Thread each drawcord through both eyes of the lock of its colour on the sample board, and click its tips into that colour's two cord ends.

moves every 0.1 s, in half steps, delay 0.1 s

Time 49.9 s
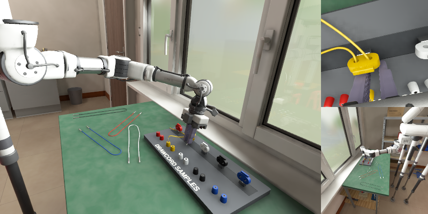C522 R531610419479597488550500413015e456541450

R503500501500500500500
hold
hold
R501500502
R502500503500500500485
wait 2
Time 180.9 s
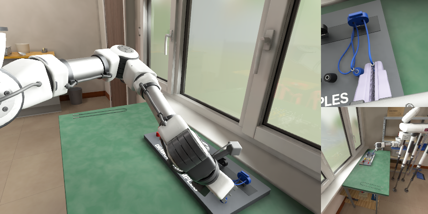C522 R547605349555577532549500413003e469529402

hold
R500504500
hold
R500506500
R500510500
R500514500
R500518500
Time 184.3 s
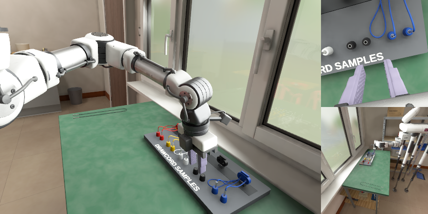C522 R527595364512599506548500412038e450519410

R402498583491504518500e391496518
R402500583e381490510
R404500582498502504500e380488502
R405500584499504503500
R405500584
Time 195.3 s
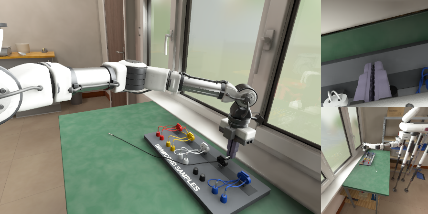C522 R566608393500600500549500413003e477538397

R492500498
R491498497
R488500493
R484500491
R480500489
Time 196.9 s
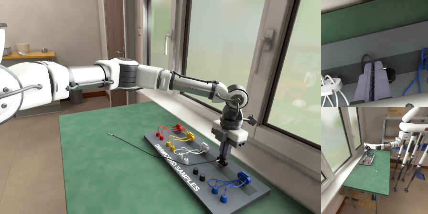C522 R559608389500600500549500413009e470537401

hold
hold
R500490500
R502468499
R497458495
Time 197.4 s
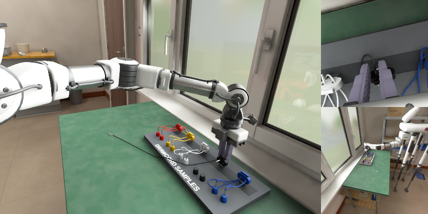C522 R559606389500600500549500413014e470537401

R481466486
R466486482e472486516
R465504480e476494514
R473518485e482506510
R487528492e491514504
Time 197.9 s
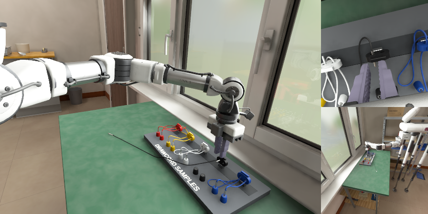C522 R553601385500600500549500413014e465533404

R497536499e502518499
R503536501e505518497
R502530499e505516497
hold
hold
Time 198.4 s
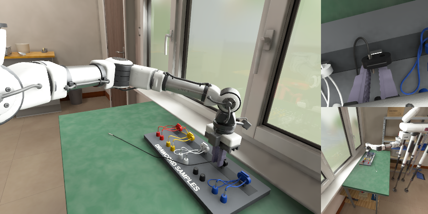C522 R552610384500600500549500413014e465537404

R500500500
hold
R500500500500500500485
hold
hold
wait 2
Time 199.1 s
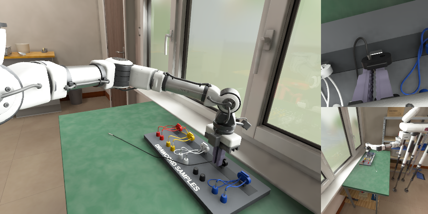C522 R552610385500600500549500413004e465537404

hold
R498502497
R491502494
R483504490
R480506489
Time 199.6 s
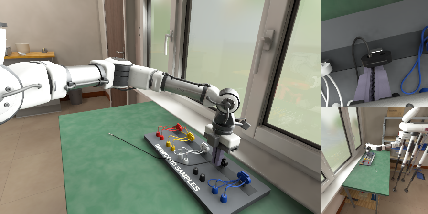C522 R551610384500600500550500413004e464537405

R483506490500502500511
hold
hold
hold
hold
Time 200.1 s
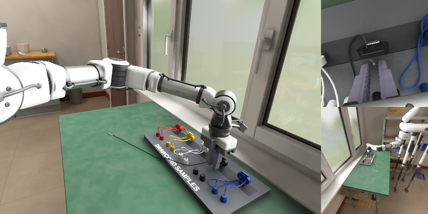C522 R548611382500600500549500413015e462538406

hold
R501500502498500504500
R504500502493500512500
R508498504491500518500
R509498503487500521500
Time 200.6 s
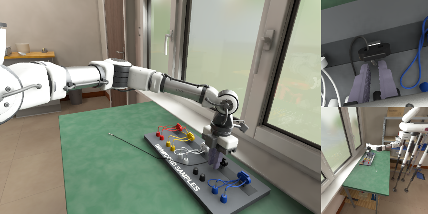C522 R549611383495600497549500413015e464538405

R509498506487498521500
R507500507490498521500
R506500505492500517500
hold
R503500501
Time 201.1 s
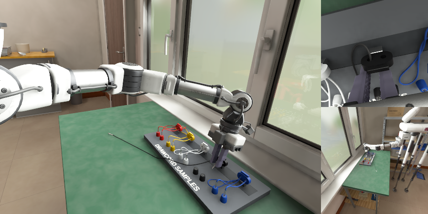C522 R550610384478597488549500413014e474540399

R503500501500500500500
hold
hold
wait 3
R503500501500500500485
Re502494499
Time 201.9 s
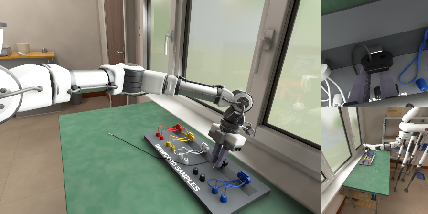C522 R550610384477597487549500413014e475540398

hold
hold
hold
hold
R498500501502498496500
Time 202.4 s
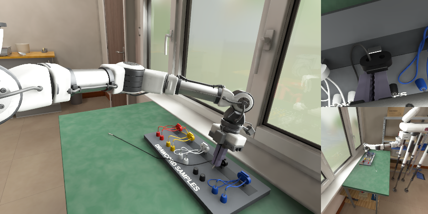C522 R550610383477596487549500413003e475540398

R484492491508500487500
R468484481513500477500
R460478476516500467500e417472549
R460478481519500463500
R461480485520500462500
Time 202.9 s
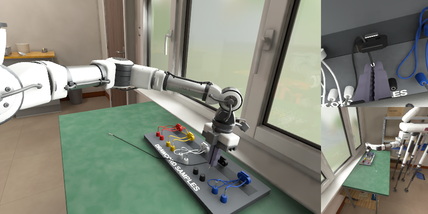C522 R545607380492600496549500413003e463536405

R462478487521500459500
R462476487522500458500
R465476488521500459500e429482519
R469484490522500461500
R476492492522500461500
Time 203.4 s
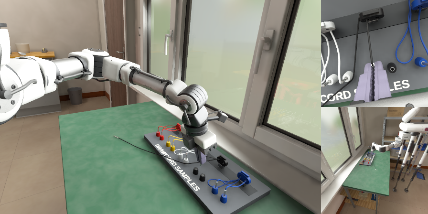C522 R535601377528595516550500413003e442531413

R486504493520500465500
R495510496516500470500
R501510497509500482500e487520502
hold
R501500502
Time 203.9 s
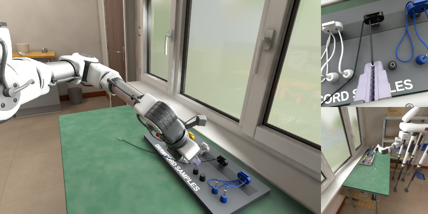C522 R532602376553579530550500413003e433536414

hold
hold
hold
R498504501
R498510501
R498512504
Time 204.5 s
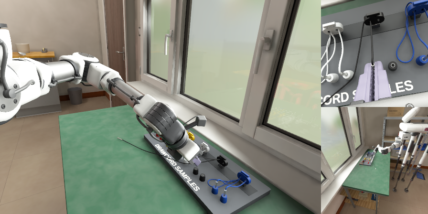C522 R532602376553579530550500413003e432536414

R498512504
R499510503
R500508500
R500508500
R500508500
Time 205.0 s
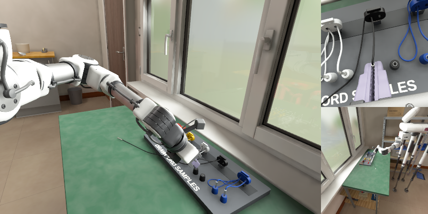C522 R532605377553579530550500413003e432538414

R500508500
hold
hold
hold
R500510500
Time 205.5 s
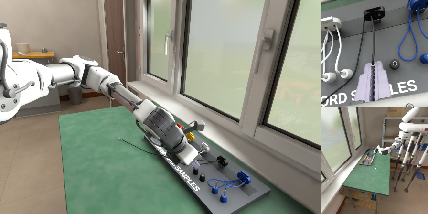C522 R532606377553579530550500413003e432539414

R500516500
R500520500
R500524500
R500520500
hold
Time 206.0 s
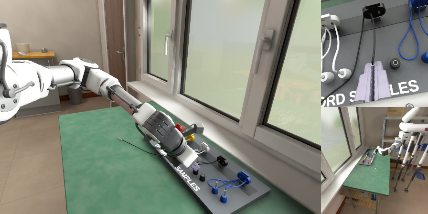C522 R532608377554578531550500413003e432540414

hold
R500506500
R500502500499500503512
R500500500
Re501492502
hold
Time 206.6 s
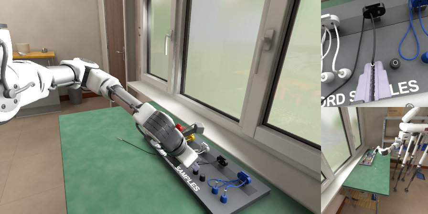C522 R532608377553579531550500413003e432540414

hold
hold
R500496500498500501500
R497476499493500512500
R493454497489500520500
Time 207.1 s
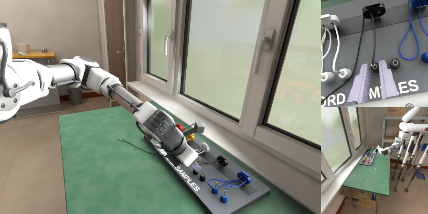C522 R531607377552580530550500413015e432539414

R492442496487500523500
R492446496487500523500
R496466498491500516500e511458498
R499488498e508480497
hold
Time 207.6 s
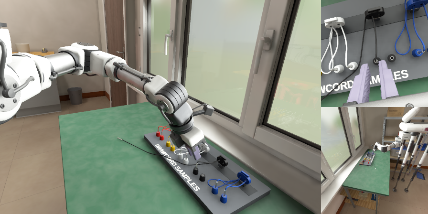C522 R530596376538590522550500413015e434527414

hold
R469500526495516518500
R436502551489532534528
R411500572486542543500
R401500579485548546500
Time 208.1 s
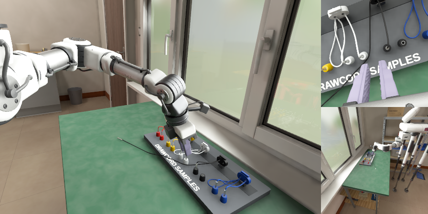C522 R521596382526596512536502407015e428524414

R396498582488550539500e429474495
R396498582491550530500e427478492
R396498582498550518500
R398500581500550510500
R400500580501550504500e399498476
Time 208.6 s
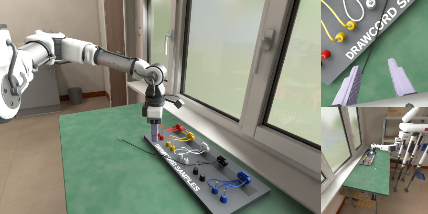C522 R494595404501600500491500400043e408518413

R401502579500550500500e405498470
R405508574500548500500e414502469
R412516570501544502500e428512472
R423530562501538502500e445518477
R436542551500534500500e458520480
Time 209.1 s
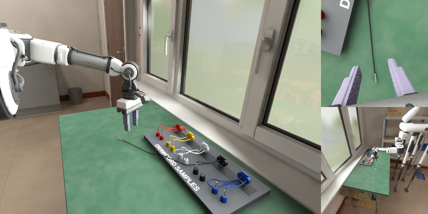C522 R469597423500600500451500413043e384519405

R448548540500528500500
R459546533500522500500
R478530517500512500500
R492512506
hold
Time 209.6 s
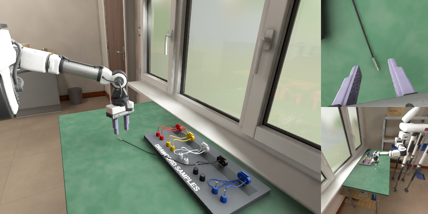C522 R459608432500600500435500424043e376525402

hold
R506520498500490500500
R509542499500482500470
R509548499500482500500
R507538500501486502500
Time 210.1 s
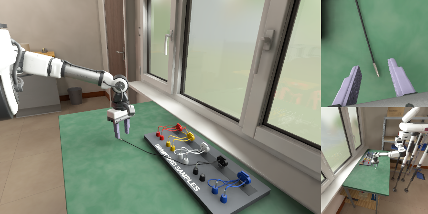C522 R460613431500600500441500419043e377528402

R503528498e506510505
R502522499e505504504
hold
hold
hold
hold
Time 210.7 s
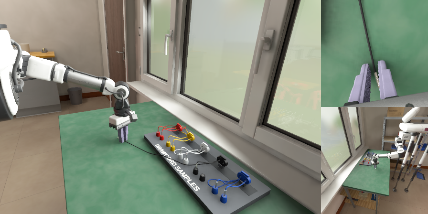C522 R460619431500600500445500416013e379531404

R498500501500500500487
hold
hold
hold
hold
hold
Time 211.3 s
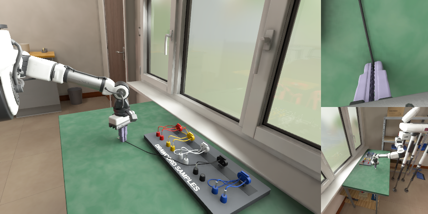C522 R460619431500600500445500416003e379531403

R498496501
R497470502
R495448503
R495460503
R498486501
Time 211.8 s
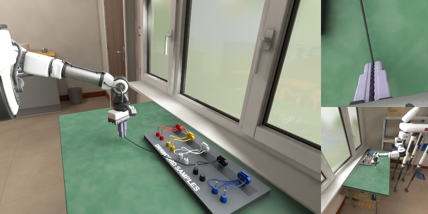C522 R459612432500600500445500416003e378528403

hold
hold
R503498498500498500500
R516498482500490500500
R535496459500480500500e520494511
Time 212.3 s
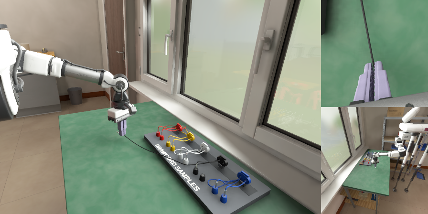C522 R460611431500600500446500416003e378527403

R553494440500470500500e527496515
R565492425500464500500e541500521
R574492416500458500500e556504525
R577490411500456500500e562502528
R578492408500456500500e570508528
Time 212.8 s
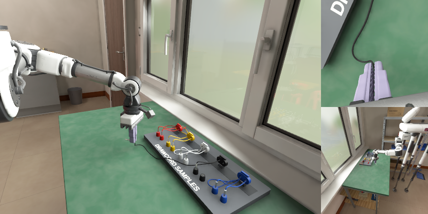C522 R478609411500600500479500402003e390527409

R579490410500456500500e578508527
R577492411500456500500e588514523
R577490411500456500500e593512519
R577490411499454498500e601514514
R581490416499454498500e608512509
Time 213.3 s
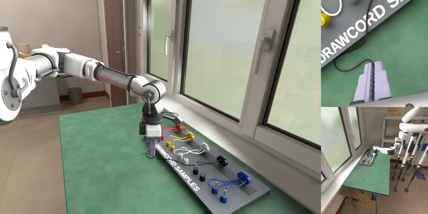C522 R497607390500600501514501401003e409530414

R592494433500458500500e615510502
R600498451500462500500
R598500487500472500500
R590504519499482498500
R591506542499490498500e563510486
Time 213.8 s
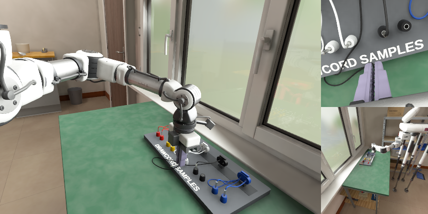C522 R521606378499600500545500411003e438533414

R594506552502494499500e570504482
R589504553e564502481
R581502549e559504480
R584500549e562508475
R591500552e574508467
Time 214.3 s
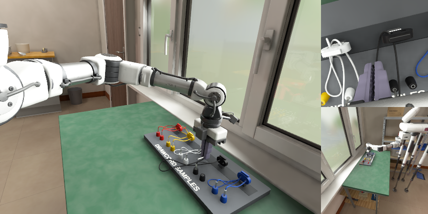C522 R544607390499600500549500413003e455535409

R596500549e578506459
R592500536e581506452
R580500504502500499500e573504451
R561500473
R532504454
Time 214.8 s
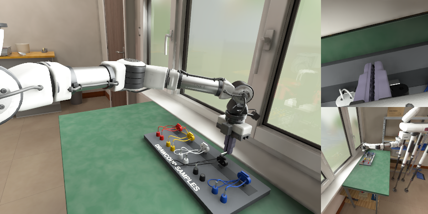C522 R567607396499600499550500413003e476537397

R506508455
R495506472
hold
hold
hold
R496500498
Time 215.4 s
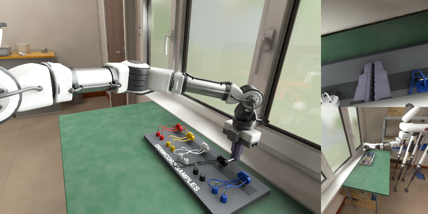C522 R569608389500600500549500413003e479538395

R492500496
R491500497
R491500497
R489500495
R487500492
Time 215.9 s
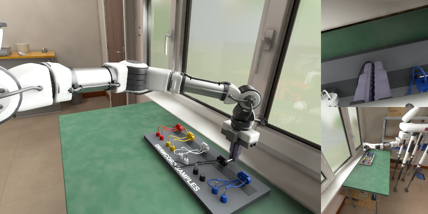C522 R567608388500600500549500413003e478538396

R482500491
R478500489e485494513
R478500489e480492513
R479500487e483496511
R487500492e490496507
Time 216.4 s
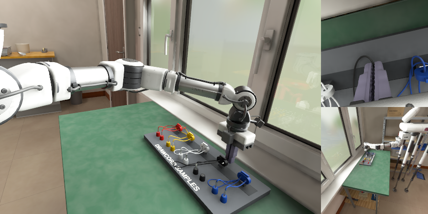C522 R562608385500600500549500413003e474537399

hold
R500500500
hold
R500500500500500500511
hold
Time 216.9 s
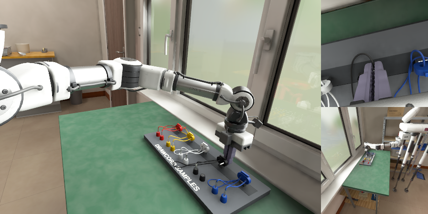C522 R561608385500600500549500413003e473537400

hold
hold
R500496500
R501476502
R500458500
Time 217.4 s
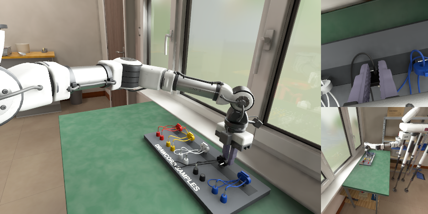C522 R561607384500600500549500413014e473537400

R486462490
R472478483
R465496480
R469510483
R480524489e486508507
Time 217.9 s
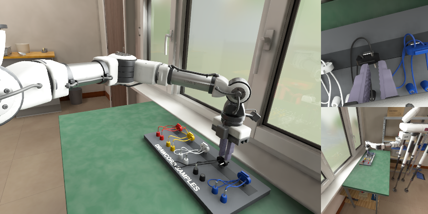C522 R555601381500600500549500413014e469533402

R493532497e500510500
R500536500e505516497
R503536501e505516497
R503522501
hold
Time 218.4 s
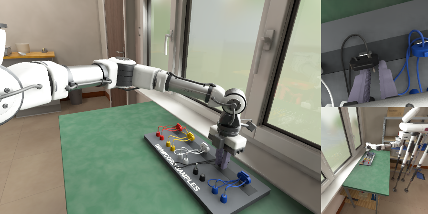C522 R554609380500600500549500413015e468537403

hold
hold
R501500502499500498485
hold
hold
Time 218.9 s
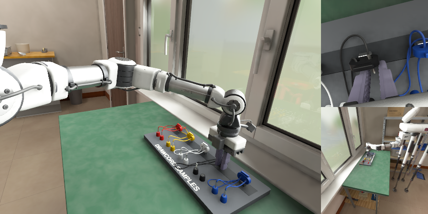C522 R554609380500600500549500413014e468537403

hold
hold
hold
R499502498
R491504494
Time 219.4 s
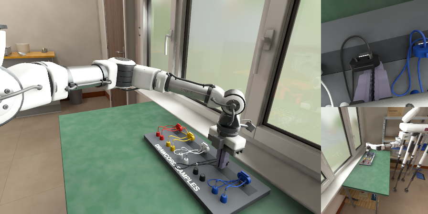C522 R554609381500600500549500413004e467537403

R485504488
R481506486
R482506488500500500511
hold
R497504495
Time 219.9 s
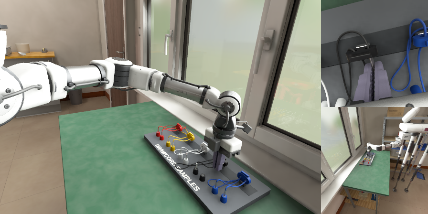C522 R550610378501600500550500413004e464537405

hold
hold
hold
R501500502498500504500
R505500504493500512500
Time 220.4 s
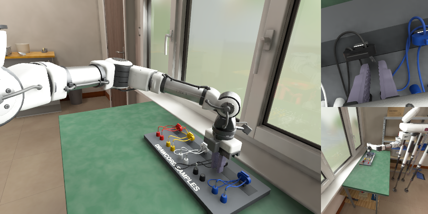C522 R550611378500600500549500413015e464538404

R508500504491500518500
R508498504490500521500
R509498506487500521500
R509498506487500521500
R509500506491500518500
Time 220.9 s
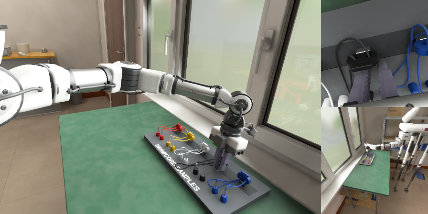C522 R552610379484598490550499413015e472539400

hold
hold
hold
hold
hold
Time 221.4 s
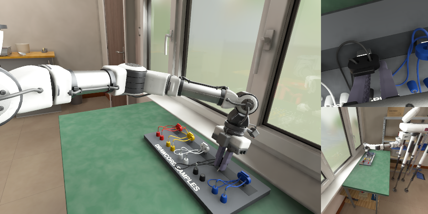C522 R553610380477597487550500413015e477540396

hold
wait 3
R503500501
R503498501500500500485
hold
hold
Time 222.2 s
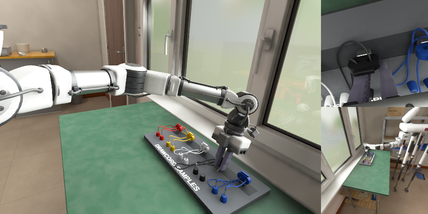C522 R553610380477597487550500413015e477540396

hold
hold
hold
R502500499501502497500
R489494491507502488500e473486521
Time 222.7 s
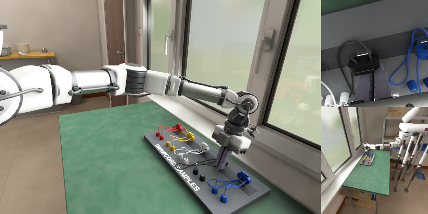C522 R553610380477597487550500413004e477540396

R474486479513500479500e447472539
R463480474515500473500
R462480475516500467500
R465478478519500463500
R465478478520500462500
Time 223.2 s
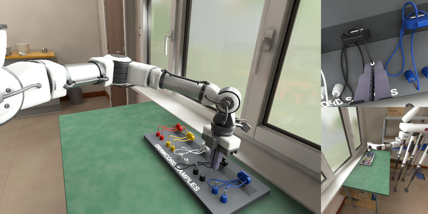C522 R545606375500600500549500413003e464535405

R465478478520500462500
R467480479520500462500
R470484481520500462500
R477492484520500462500e460494513
R487504492520500465500e474504508
